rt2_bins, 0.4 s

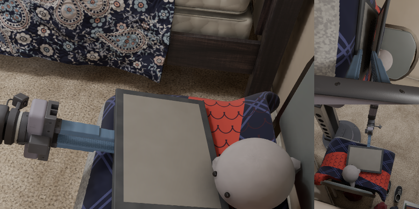R 423 -249 582, 20 -94 -29, 6 -28 96, 23. Camera -19 -375 1146, 71 6 -70, 13 -99 5

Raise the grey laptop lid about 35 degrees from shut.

0 129 124 141 130 128 128 155
